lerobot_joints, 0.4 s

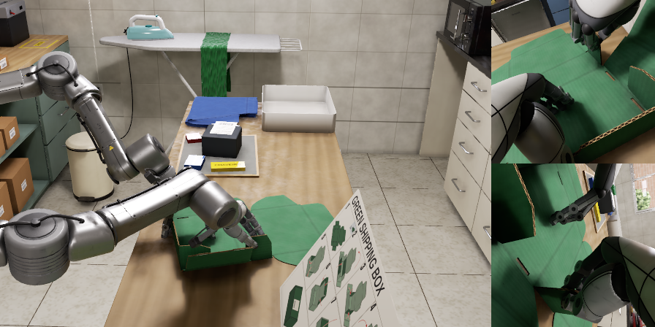R joints 76 33 -62 53 99 -45 -78, 894 -119 58, 59 0 -81, 0 100 0, 0, tips 17 42 134, 26 55 135, 6 56 135, -12 55 132. L joints 96 35 -109 87 67 -37 95, 754 -8 28, -11 -26 -96, -99 3 11, 103, tips 9 7 133, 25 -112 135, 7 -112 135, -11 -112 131. Torso joints 664. Base. Camera 626 -1158 792, 21 87 -44, 97 -23 1
{"right_j1.pos": 75.7, "right_j2.pos": 32.9, "right_j3.pos": -61.5, "right_j4.pos": 53.3, "right_j5.pos": 99.2, "right_j6.pos": -44.7, "right_j7.pos": -78.1, "right_grip.pos": 0, "right_thumb_x.pos": 17.2, "right_thumb_y.pos": 42.3, "right_thumb_z.pos": 134.0, "right_index_x.pos": 26.0, "right_index_y.pos": 55.4, "right_index_z.pos": 135.3, "right_middle_x.pos": 5.6, "right_middle_y.pos": 55.8, "right_middle_z.pos": 134.6, "right_ring_x.pos": -11.5, "right_ring_y.pos": 55.0, "right_ring_z.pos": 131.7, "left_j1.pos": 96.0, "left_j2.pos": 34.6, "left_j3.pos": -108.7, "left_j4.pos": 87.3, "left_j5.pos": 67.0, "left_j6.pos": -36.6, "left_j7.pos": 95.1, "left_grip.pos": 100, "left_thumb_x.pos": 9.2, "left_thumb_y.pos": 7.1, "left_thumb_z.pos": 132.9, "left_index_x.pos": 24.9, "left_index_y.pos": -112.4, "left_index_z.pos": 134.9, "left_middle_x.pos": 6.5, "left_middle_y.pos": -112.2, "left_middle_z.pos": 135.3, "left_ring_x.pos": -11.2, "left_ring_y.pos": -112.3, "left_ring_z.pos": 131.4, "t1.pos": 663.8, "forward.pos": 0.0, "left.pos": 0.0, "turn_left.pos": 0.0}

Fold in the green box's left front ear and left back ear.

{"right_j1.pos": 75.4, "right_j2.pos": 34.6, "right_j3.pos": -62.7, "right_j4.pos": 56.9, "right_j5.pos": 98.4, "right_j6.pos": -43.7, "right_j7.pos": -75.3, "right_grip.pos": 1, "right_thumb_x.pos": 22.0, "right_thumb_y.pos": 77.2, "right_thumb_z.pos": 115.6, "right_index_x.pos": 20.3, "right_index_y.pos": 36.6, "right_index_z.pos": 126.0, "right_middle_x.pos": 5.3, "right_middle_y.pos": 47.8, "right_middle_z.pos": 129.8, "right_ring_x.pos": -10.9, "right_ring_y.pos": 48.4, "right_ring_z.pos": 128.7, "left_j1.pos": 95.2, "left_j2.pos": 33.3, "left_j3.pos": -108.9, "left_j4.pos": 84.6, "left_j5.pos": 75.1, "left_j6.pos": -35.8, "left_j7.pos": 89.0, "left_grip.pos": 97, "left_thumb_x.pos": 9.9, "left_thumb_y.pos": 5.6, "left_thumb_z.pos": 133.8, "left_index_x.pos": 24.9, "left_index_y.pos": -112.4, "left_index_z.pos": 134.9, "left_middle_x.pos": 4.6, "left_middle_y.pos": -109.1, "left_middle_z.pos": 136.5, "left_ring_x.pos": -16.2, "left_ring_y.pos": -118.2, "left_ring_z.pos": 130.5, "t1.pos": 663.3, "forward.pos": 0.0, "left.pos": 0.0, "turn_left.pos": 0.0}
